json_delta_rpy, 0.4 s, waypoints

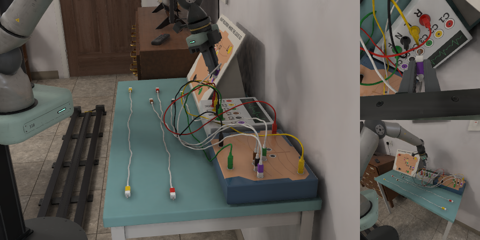R 650 240 195, 29 10 -95, 14 98 15, 11. Base. Camera 1130 -918 567, -42 82 -39, 89 45 -3

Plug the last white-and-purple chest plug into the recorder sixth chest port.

{"arm": {"position": {"x": 88.6, "y": -18.2, "z": -15.6}, "rotation": {"roll": -9.9, "pitch": -19.5, "yaw": 11.0}, "grip": 0.00}, "base": {"forward": -0.2, "left": 0.3, "turn_left": 0.0}}
